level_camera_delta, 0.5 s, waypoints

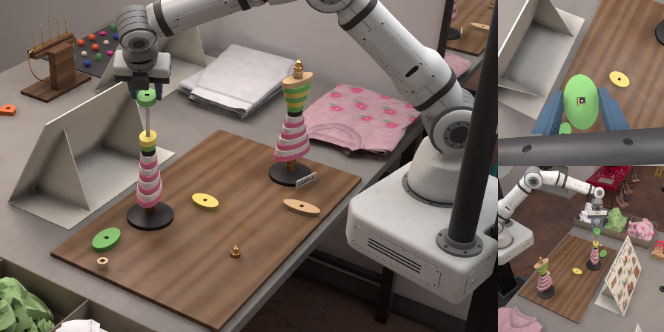R -185 807 1592, 2 87 50, 100 0 -4, 41. Camera 1144, 2 52 85, 100 -4 0

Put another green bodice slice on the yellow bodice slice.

R500534500500498500490
